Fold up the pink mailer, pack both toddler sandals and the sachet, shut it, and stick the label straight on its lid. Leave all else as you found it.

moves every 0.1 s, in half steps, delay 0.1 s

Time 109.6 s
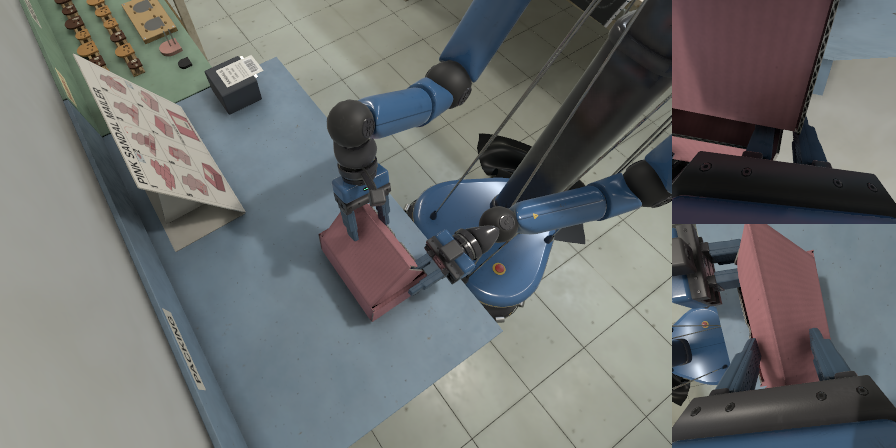C564 R514673335513592463413493451058e558651409 L533684310415510449552500414025e663669359

R498504498499502504495 L578492544
R498506498498504511500 L584488546
R500506498497506513496 L569486532501502496518
R500504498498506511500 L540488505505504487500
R500502498500504508500 L520488489508504482500
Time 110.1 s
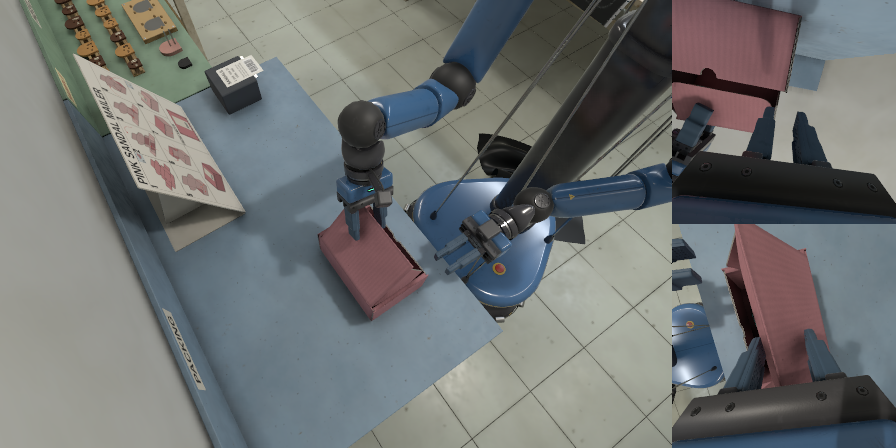C564 R513674335505592461413485454050e562653410 L553682320415513450551500414028e682666361

R498502498497502507500 L513486485508506482500
R498504498497502507500 L509490488507506486500
L505494495503504493500
hold
R500500500
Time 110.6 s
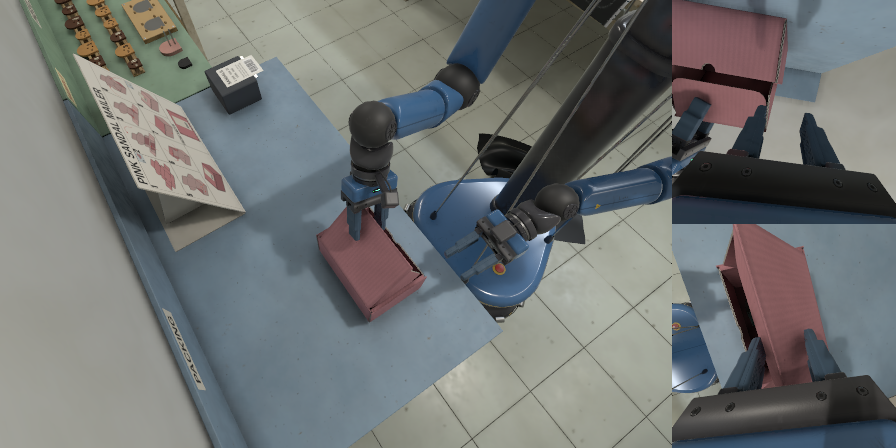C564 R513675335499592460413480456050e563654411 L556679317415526454547499412043e683665364

hold
R500502500500500502500 L505496493504502491500
R502504500499502506500 L511488483508506482500
R502504502498502509500 L514484480509508477500
R502504502498502509500 L514484480511510475500
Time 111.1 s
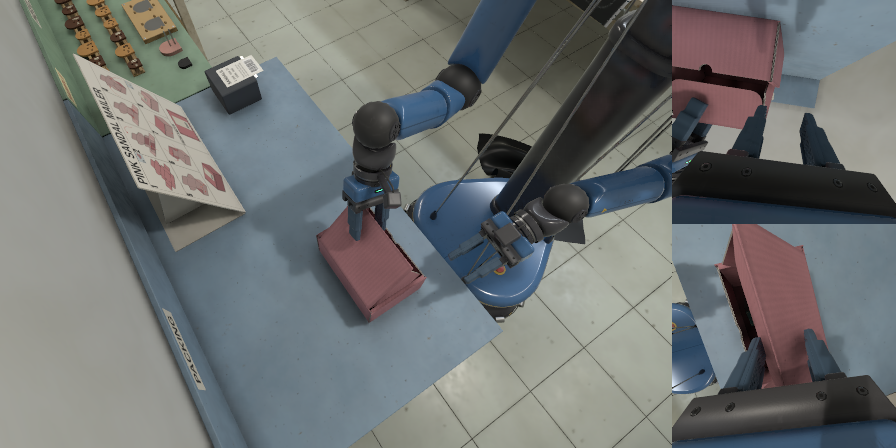C564 R513675335495591460413476456050e565656412 L558677314417537459544498410043e681666366

R502506502498504509500 L514482482510512473510
R502506502498504509500 L510478473513514468500
R504510501498504511500 L503472460516516462500
R502508500498504509500 L497466449517520457500
R500506500499502504500 L493464442518522453500
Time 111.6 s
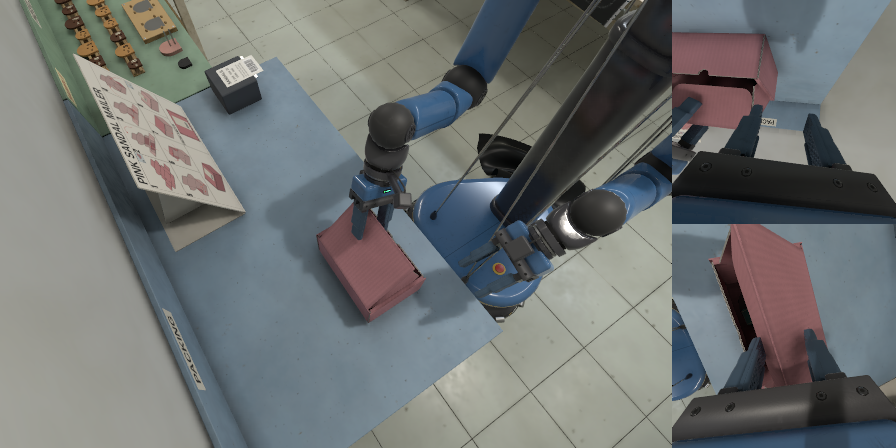C564 R514677336485590458414467460050e570659415 L559669304431570479527498404053e659670359

L492466445517520457500
L495480468510510473500
hold
hold
L500498502500500500500
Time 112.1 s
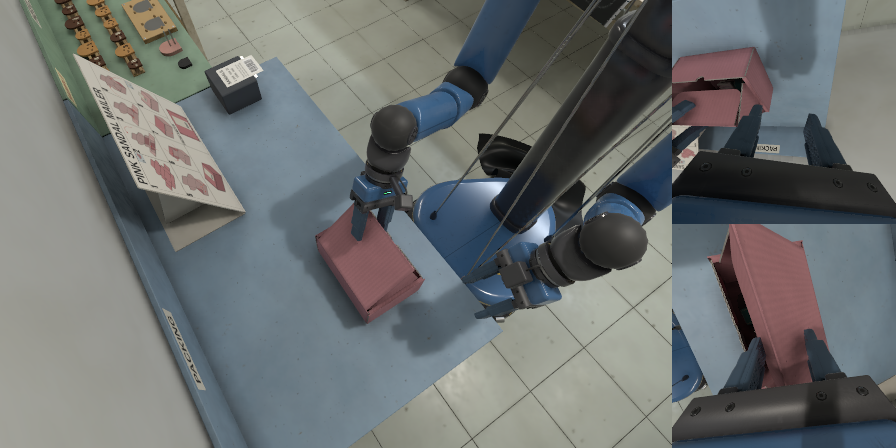C564 R514677335485590458414467460050e570659415 L558666298443581488520500402053e641668345

hold
hold
R502504500497500505500
R505510503494500510500
R507514505491500514500
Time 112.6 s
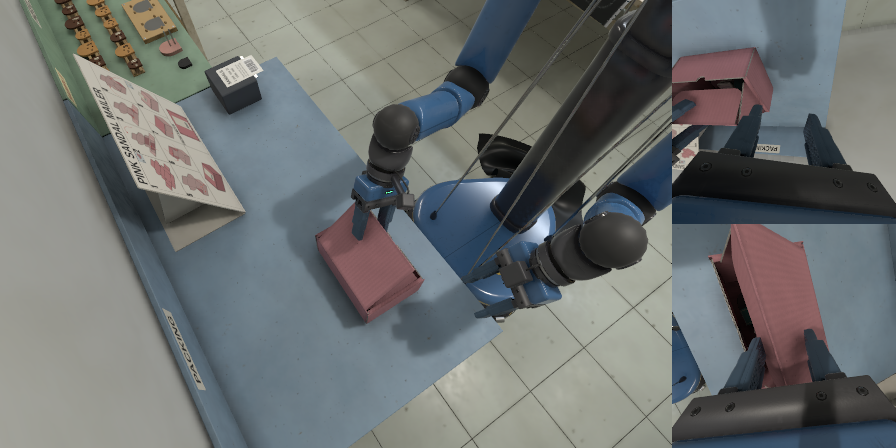C564 R515678336482588456416463461050e572660417 L558666298443581488520500402053e641668345

R507516505489500517500
R507518505489500517500
R507516503492500512510
R515512493509500494500
R524508486527498473528
